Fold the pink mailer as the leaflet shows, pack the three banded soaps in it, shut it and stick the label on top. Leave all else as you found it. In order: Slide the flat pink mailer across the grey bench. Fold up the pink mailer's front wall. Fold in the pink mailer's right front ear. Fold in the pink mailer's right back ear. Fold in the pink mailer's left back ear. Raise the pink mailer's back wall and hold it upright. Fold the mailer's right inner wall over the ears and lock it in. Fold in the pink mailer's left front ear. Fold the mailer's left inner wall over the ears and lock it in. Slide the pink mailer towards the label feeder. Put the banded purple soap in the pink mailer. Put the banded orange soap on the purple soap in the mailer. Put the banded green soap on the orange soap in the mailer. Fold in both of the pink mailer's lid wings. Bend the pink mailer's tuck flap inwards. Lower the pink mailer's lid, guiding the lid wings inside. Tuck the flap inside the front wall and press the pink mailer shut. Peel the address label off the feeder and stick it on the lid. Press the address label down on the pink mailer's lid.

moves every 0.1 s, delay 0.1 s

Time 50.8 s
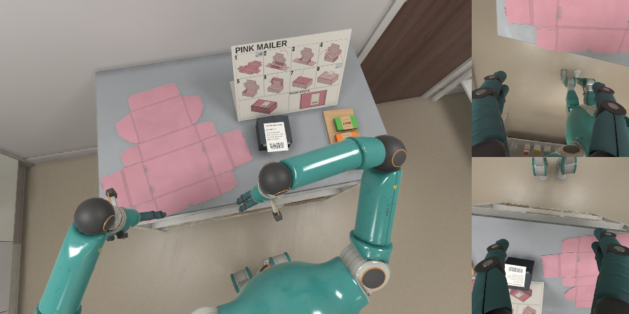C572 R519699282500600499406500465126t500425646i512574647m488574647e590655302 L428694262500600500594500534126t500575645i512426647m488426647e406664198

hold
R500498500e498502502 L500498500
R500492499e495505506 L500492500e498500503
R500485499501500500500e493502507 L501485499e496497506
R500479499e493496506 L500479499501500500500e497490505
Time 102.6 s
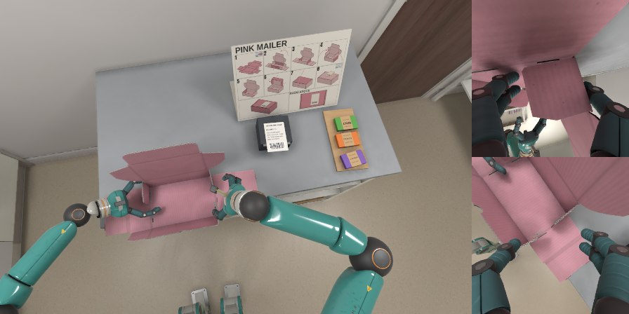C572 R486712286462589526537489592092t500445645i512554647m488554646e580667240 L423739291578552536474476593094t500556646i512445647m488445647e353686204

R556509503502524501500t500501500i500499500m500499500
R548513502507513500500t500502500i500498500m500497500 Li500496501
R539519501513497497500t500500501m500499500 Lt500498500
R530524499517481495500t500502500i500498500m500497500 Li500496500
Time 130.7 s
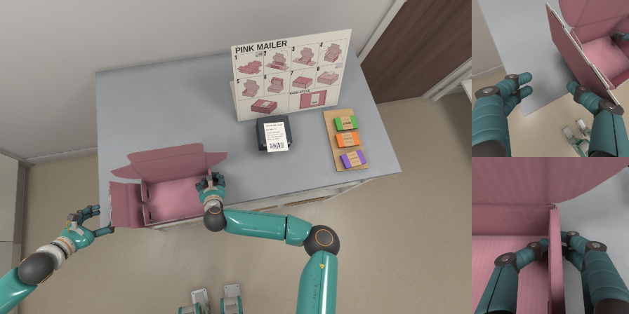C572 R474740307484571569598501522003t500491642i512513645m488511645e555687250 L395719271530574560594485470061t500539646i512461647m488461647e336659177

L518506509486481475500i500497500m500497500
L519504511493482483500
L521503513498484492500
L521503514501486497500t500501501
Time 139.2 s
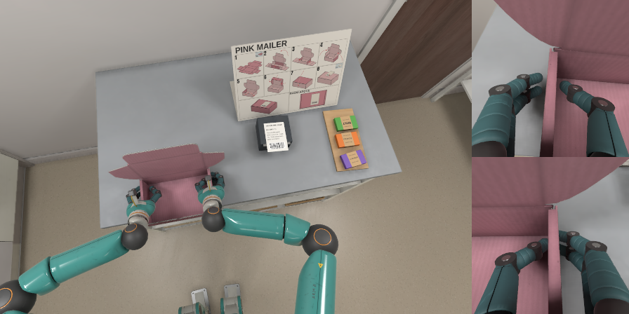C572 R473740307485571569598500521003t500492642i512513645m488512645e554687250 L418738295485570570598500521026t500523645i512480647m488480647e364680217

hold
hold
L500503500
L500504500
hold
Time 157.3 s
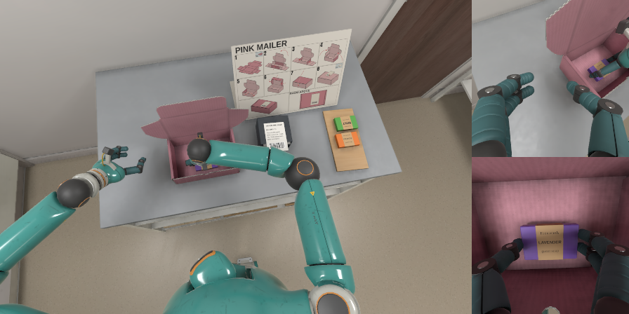C572 R469741323496599515598501519080t500451646i512548646m488548647e544677294 L415707316529571564591500459050t500534645i512467646m488467646e358652217

Rt500503500i500497500m500497500
R500500500t500499500i500501500m500501500
Rt500498500i500502500m500502500
Rt500498500i500503500m500503500
Rt500499500
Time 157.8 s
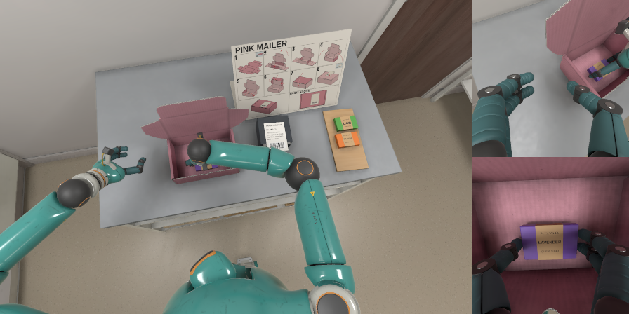C572 R469741323496599515598501519084t500448646i512550646m488549647e544677294 L415707316529571564591500459050t500534645i512467646m488467646e358652217

Rt500497500i500504500m500504500
Rm500503500
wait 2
R500498500t500499500i500501500m500502500
R500487500t500499500i500501500
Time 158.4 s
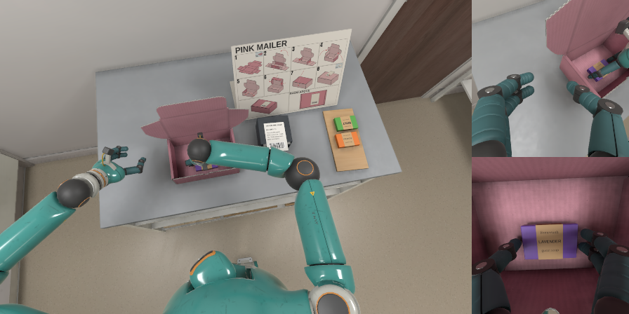C572 R469741323496599515598501519091t500445646i512553647m488553647e544677294 L415707316529571564591500459050t500534645i512467646m488467646e358652217

R501473500t500497500i500503500m500504500
R503458500i500503500
R509451501t500496500i500504500m500504500
R526459503i500503500
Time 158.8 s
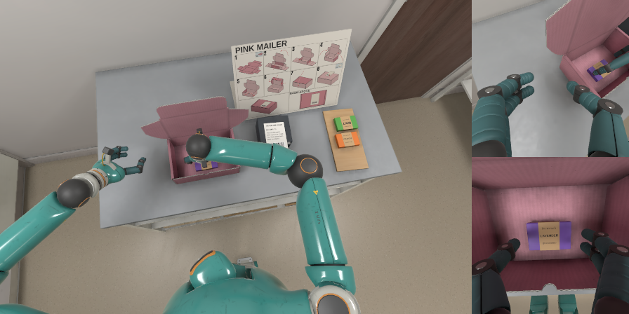C572 R470733323496599515598501520094t500444646i512555647m488555647e545671295 L415707316529571564591500459050t500534645i512467646m488467646e358652217

R544473506i500503500
R555487509499501499500
R559495511t500499500
R559498512
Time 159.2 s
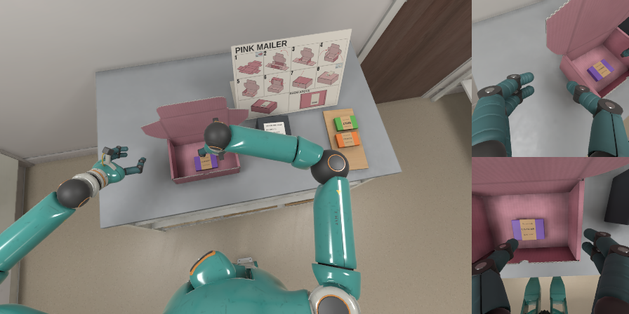C572 R487717325497599516598500519101t500441646i512559647m488558647e561664295 L415707316530571564591500459050t500534645i512467646m488467646e358652217

R559499512500501500500t500499500m500501500
R560499512
R560499512499501500500
R561500511
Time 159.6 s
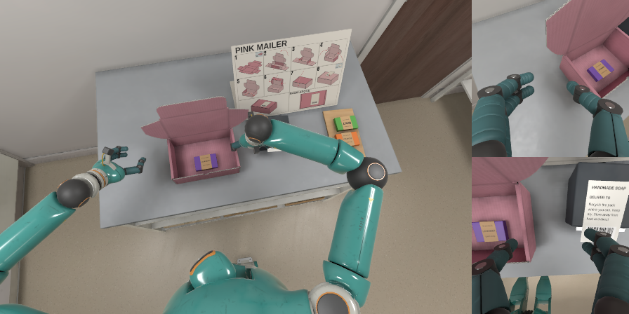C572 R514716330497599516598501518102t500440646i512559647m488559647e584663289 L415707316530571564591500459050t500534645i512467646m488467646e358652217

R560500510
R560500509
R561500510500501499500
R560500510
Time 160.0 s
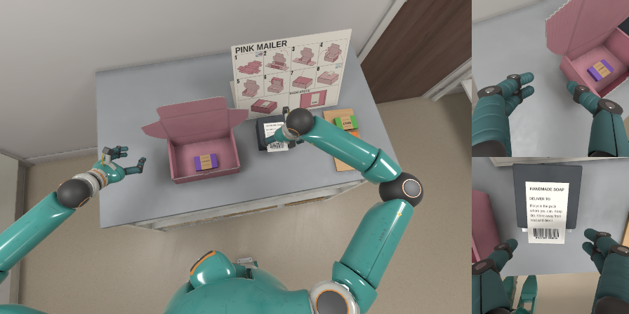C572 R541716335496599515598501518102t500440646i512559647m488559647e601661278 L415707316530571564591500459050t500534645i512467646m488467646e358652217

R560500509t500501500m500501500
R561500509499500500500i500499500m500500499
R561500509
R560501509
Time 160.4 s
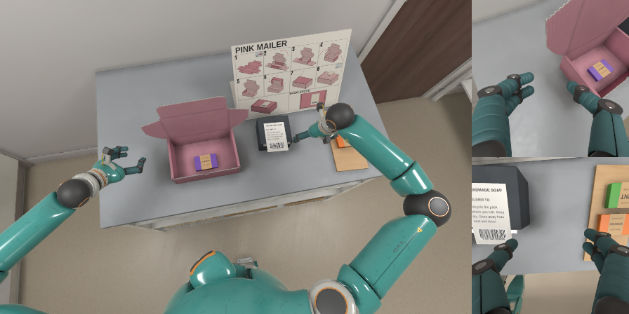C572 R568716339497599515599501517102t500440646i512559647m488559647e612659268 L415707316530571564591500459050t500534645i512467646m488467646e358652217

R559502509500501499500i500501500
R555510512i500501500
R549519513t500499500m500501500
R536523512500500500500
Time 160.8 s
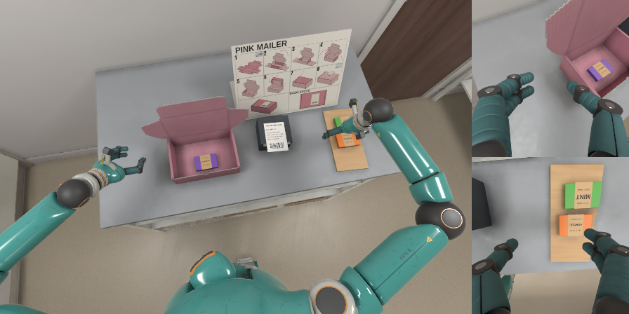C572 R591717342497599515599500516101t500440646i512559647m488559646e617659262 L415707316529571564591500459050t500534645i512467646m488467646e358652217

R523520510
R511512506
R503504502
hold
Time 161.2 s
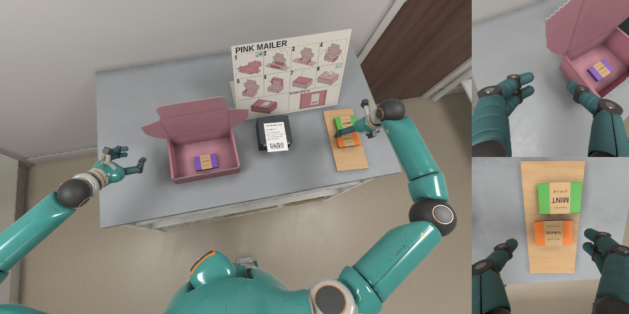C572 R606726347497599515599501516102t500440646i512559647m488559646e616663264 L415707316529571564591500459050t500534645i512467646m488467646e358652217

hold
R501509500
R501519500t500501500m500499500
R502527500t500505501i500497501m500496501
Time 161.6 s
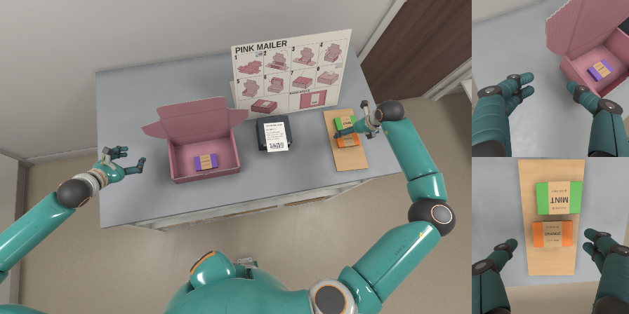C572 R606729347497599515599500516102t500440646i512559647m488559646e616663264 L415707316529571564591500459050t500534645i512467646m488467646e358652217

R502528501t500504500i500497500m500496500
R501522500t500502500i500498500
R500512500t500505500i500496500m500495500
R500506500t500502499i500496499
